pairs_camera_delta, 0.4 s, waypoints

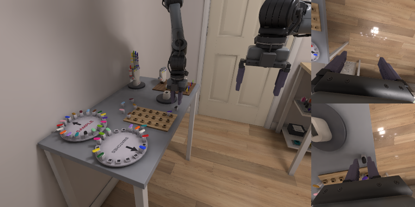R 110 -12 909, 2 88 47, 91 19 -38, 26. L 312 -47 528, 2 88 47, 92 17 -36, 94. Base. Camera 477, -2 -88 -47

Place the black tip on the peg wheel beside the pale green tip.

R: position x=+1 y=+28 z=+14 rotation rx=+0.0 ry=+0.9 rz=+0.5 grip=-26 | L: position x=+1 y=+0 z=+0 | base forward=+0 left=+0 turn_left=+0.0
